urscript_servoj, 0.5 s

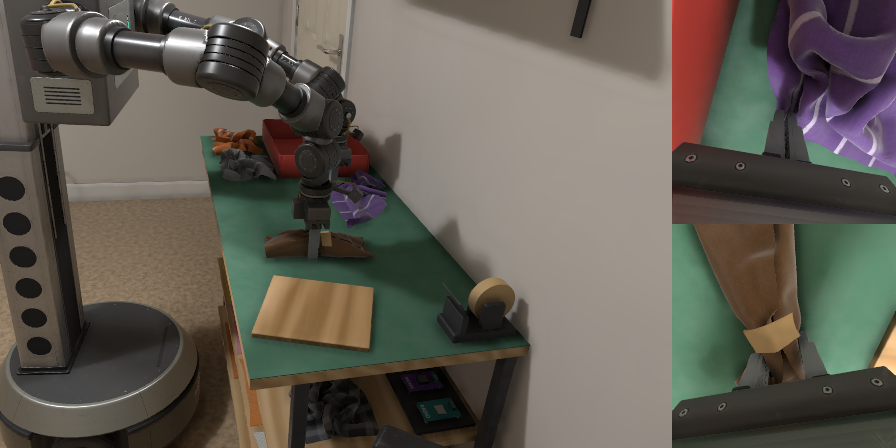R joints 97 35 -127 87 -57 8 -42, 558 -333 15, 0 0 -100, 9 -100 0, 33. L joints 87 -19 -138 29 -60 38 -9, 645 22 14, 0 1 -100, 36 -93 -1, 2. Torso joints 674. Base. Camera 421 -1403 608, 15 88 -44, 99 -13 8
servoj([1.6915, 0.6048, -2.2139, 1.5180, -0.9991, 0.1326, -0.7377]) # right
rq_move(178) # right
servoj([1.5156, -0.3250, -2.4128, 0.5071, -1.0444, 0.6613, -0.1632]) # left
rq_move(250) # left
set_torso([0.674])
set_base([0.000, 0.000, 0.0000])

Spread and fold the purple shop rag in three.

servoj([1.6895, 0.6024, -2.2145, 1.5142, -0.9978, 0.1330, -0.7404]) # right
rq_move(143) # right
servoj([1.5094, -0.3296, -2.4238, 0.4967, -1.0371, 0.6731, -0.1613]) # left
rq_move(255) # left
set_base([0.000, 0.000, -0.0005])
